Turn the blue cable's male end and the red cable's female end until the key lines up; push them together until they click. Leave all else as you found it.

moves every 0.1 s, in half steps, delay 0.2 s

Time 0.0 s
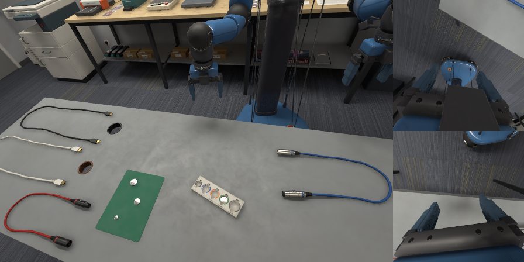C549 R494620397500600500600500496094e534575465 L621608380500600500400500504094e645572452

hold
B501498500
B502493502
B504487504
R496502499 L496500499 B507480505
B509473506
B511467508
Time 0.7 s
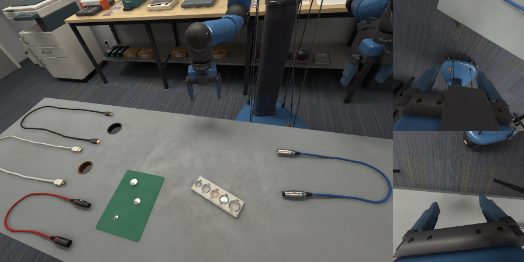C549 R492619395500600500600500497094e531575464 L618608379500600500400500503094e643572452

B513461510
B515456512
B516451513
B518447513
B519443514
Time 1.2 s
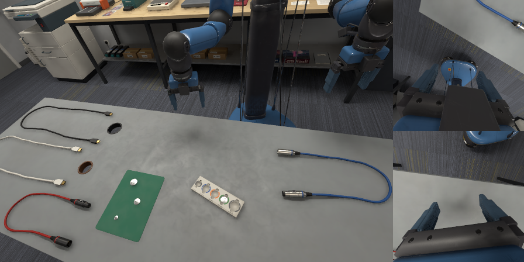C549 R472619383500600500600500501094e508575453 L600608372500600500400500499094e620572446

B520440516
B521437517
B523435517
B523434517
B523433517
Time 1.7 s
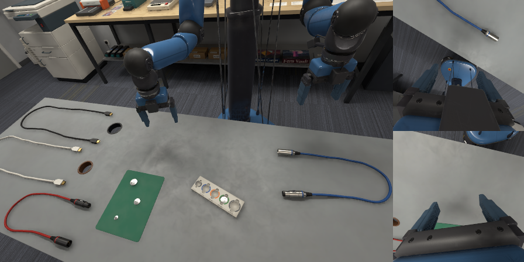C549 R449620367500600500600500507094e484575440 L577608363500600500400500493094e597572438

B522433517
B522433517
B522434517
B522437516
B521440515
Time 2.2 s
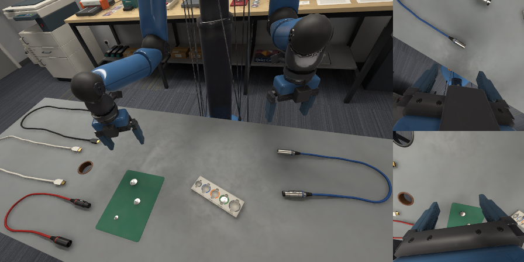C549 R422620345500600500599500513094e452575421 L549608349500600500401500487094e564572426

B519443515
B518447514
B516451513
B515456511
B513461510
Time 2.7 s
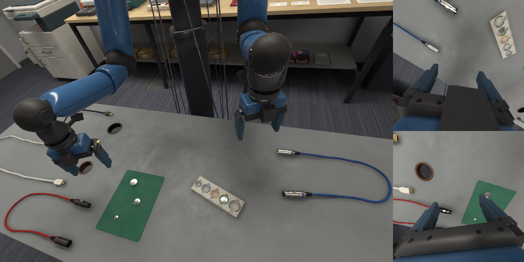C549 R398620322500600500598500519094e420575398 L525608335500600500402500481094e532572411

B511467508
B509473507
B507480505
B504486504
B502492502
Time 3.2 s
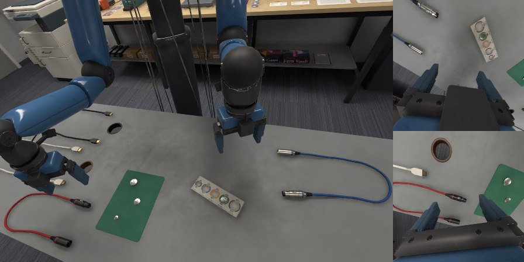C549 R386620312500600500598500522094e408575389 L513608328500600500402500478094e520572405

hold
hold
hold
hold
hold
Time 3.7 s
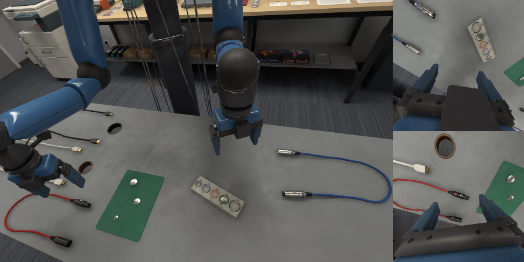C549 R385620310500600500597500523094e405575386 L512608327500600500403500477094e516572403

hold
R502502500501518490481 L514506504504488503481
R504502501502538482500 L533514506507476507500
R506498499505554474500 L547522510511466511500
R508496497508566467500 L557524514512458514500
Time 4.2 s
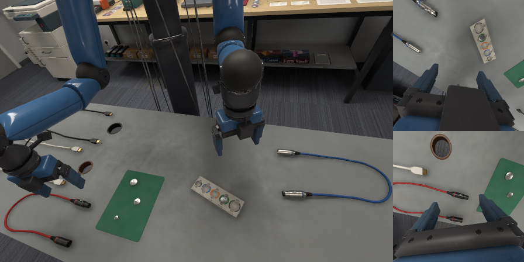C549 R385620310507600500599493509094e404575385 L515609327497600503405498469092e518572403

R506494497511576461500 L562526516514450514500
R503494496517580460500 L564526519514448514500
R501496496524582459500 L564526521514446516500
R501498496528582459500 L564524521514446516500
R499504496532580460500 L562522518514446516500
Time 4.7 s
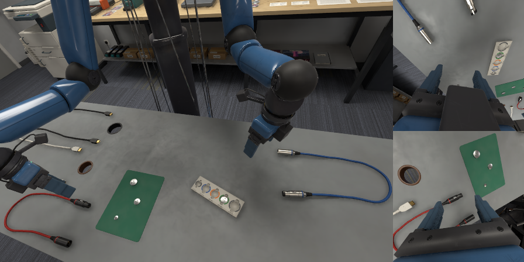C549 R387619309537593498578467447075e398573383 L530616331482598510426493433075e525572403

R497510494533578462500 L560522518512448514500
R497514494535574462500 L556520517512450514500
R496516497535568464500 L552516517510454513500
R494512497532556468500 L545512514509460511500
R494510497528546473500 L535510511507468509500
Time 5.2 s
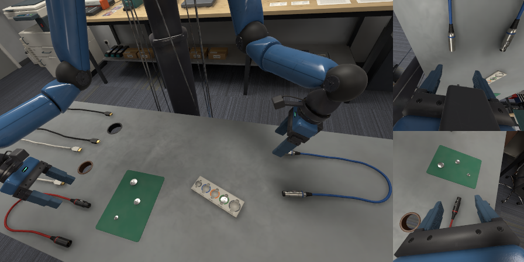C549 R386622307566574485501480402075e391571383 L548623337461592507473496404075e536572405

R494506497521534481500 L525508509505476507500
R496504499514524486500 L517506508505484505500
R498502500507512493500 L509502505504492503500
hold
hold
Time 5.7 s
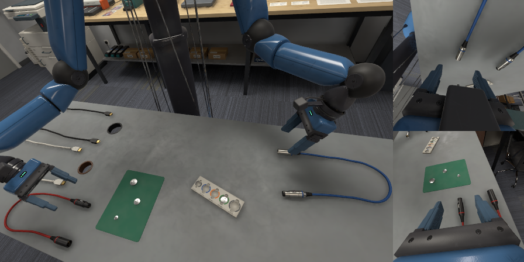C549 R385624307572565478470500405075e389571384 L554625340454589503494500400075e540571406

hold
R500516500500500500472 L498516500500508500472
R500532500 L500534500500516500500
R500544500500502500500 L500544500500516500500
R500548500 L500548500498512498500
R500544500 L500544500
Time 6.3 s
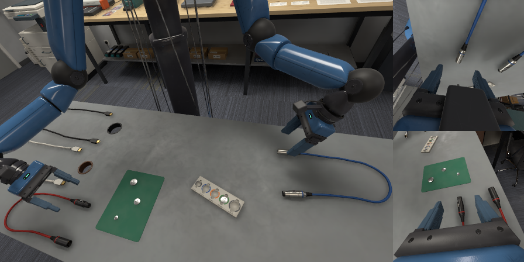C549 R385628307572565477470500405064e388570382 L554629340454589507486500401060e541570404

R498536500 L500536500500502500500
R498526502 L500526500
R500518502 L500516500
L500508500
hold
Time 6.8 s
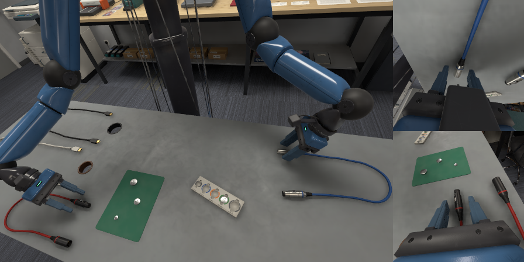C549 R385638307572565477470500405047e385568379 L554639339455589508482500402047e542569402

hold
R500500500500500500460 L500500502500500500460
R500500500500500500460 L500500502500500500460
R500500500500500500460 L500498500500500500460
L500498500500500500460
L500500500500500500473
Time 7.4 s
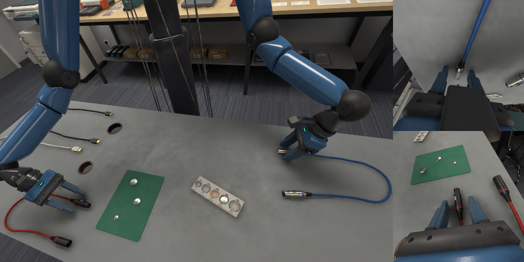C549 R385639307572565477469500405047e385568379 L554640339455589508482500402034e542569402

R500500500500500500465
L500500500
hold
R500496500 L500496500
R500478500 L500476500
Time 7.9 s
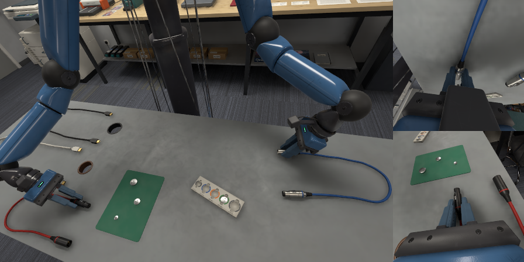C549 R385639307572565477469500405018e385568379 L554640339455589508482500402018e542569402

R502454502 L498456502
R507432509500504502500 L483450506
R512418516497508504500 L464454513500498502500
R519408525497510506500 L445466521501496504500
R524404531497512506500 L432478525501496504500
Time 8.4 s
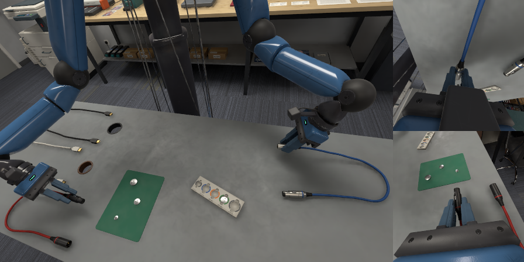C549 R386626308570567474466499406018e391573387 L550630340455589508483500401018e538572406

R528404534497514506500 L422488526501496504500
R530406534497514508500 L418492527501494506500
R534408535497514508500 L414494527501494506500
R540410535495516507500 L412494525501496506500
R552416537495516505500 L406492522501496508500
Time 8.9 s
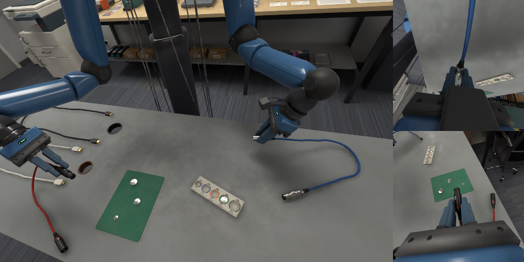C549 R393600317560571463454493411018e402579402 L529627347451587506488500401018e528578418

R564424535498514502500 L403490517501496508500
R579444531496514497500 L402488507501496510500
R592466524495512493500 L404484497500498512500
R603490518495508489500 L411484486500502512500
R605512512496504485500 L419486475500504514500
